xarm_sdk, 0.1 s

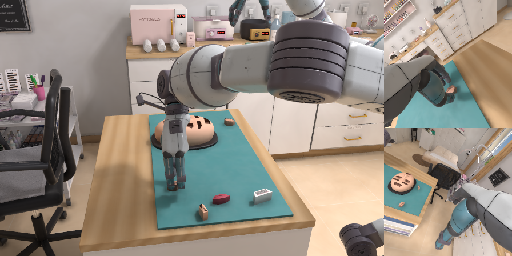R 515 -587 1158, 0 0 -100, 100 0 0, 119, tips 21 -14 152, 30 130 154, 6 130 155. L 794 58 849, -1 0 -100, 15 -99 0, 34, tips 21 -31 153, 30 -85 154, 6 -86 154. Base. Camera 733 820 1371, 1 -90 -44, -100 -1 0
right.set_servo_cartesian([515.2, -587.0, 1157.6, 180.0, 0.0, 90.0])
right.set_gripper_position(850)
right.move_thumb(21.3, -13.5, 151.9)
right.move_index(30.0, 129.5, 153.6)
right.move_middle(5.7, 130.2, 154.5)
left.set_servo_cartesian([794.0, 58.1, 848.6, -179.8, 0.3, 8.8])
left.set_gripper_position(241)
left.move_thumb(21.4, -31.2, 153.0)
left.move_index(30.1, -85.0, 154.4)
left.move_middle(6.0, -85.7, 154.2)
base.move(0.0, 0.0, 0.0)

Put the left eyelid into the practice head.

right.set_servo_cartesian([515.3, -587.1, 1157.5, 180.0, 0.0, 90.0])
left.set_servo_cartesian([798.3, 59.2, 843.6, -180.1, -0.1, 9.1])
left.set_gripper_position(244)
left.move_thumb(21.5, -31.0, 153.0)
left.move_index(30.1, -85.2, 154.5)
left.move_middle(6.0, -85.4, 154.7)
base.move(0.0, 0.1, 0.0)
